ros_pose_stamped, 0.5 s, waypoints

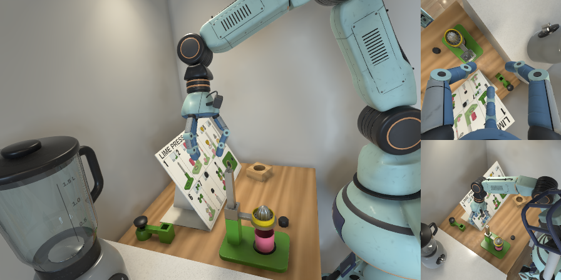R 426 191 1145, -10 35 -93, 94 35 3, 59, tips 0 -38 147, 33 19 147, -33 19 147. Base. Camera 197 693 1402, 35 -86 -38, -93 -34 -11
pose: {position: {x: 0.4265, y: 0.1913, z: 1.1445}, orientation: {x: -0.559, y: -0.809, z: -0.115, w: 0.142}}
gripper: {position: 0.0594}
thumb: {thumb_x: 0.0000, thumb_y: -0.0377, thumb_z: 0.1466}
index: {index_x: 0.0326, index_y: 0.0187, index_z: 0.1470}
middle: {middle_x: -0.0328, middle_y: 0.0187, middle_z: 0.1469}
base: {forward: 0.0000, left: 0.0000, turn_left: 0.000}

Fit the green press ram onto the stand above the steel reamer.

pose: {position: {x: 0.5763, y: 0.2438, z: 1.0657}, orientation: {x: -0.674, y: -0.733, z: -0.001, w: 0.090}}
index: {index_x: 0.0328, index_y: 0.0187, index_z: 0.1469}
middle: {middle_x: -0.0329, middle_y: 0.0188, middle_z: 0.1468}
base: {forward: -0.0001, left: 0.0000, turn_left: 0.000}
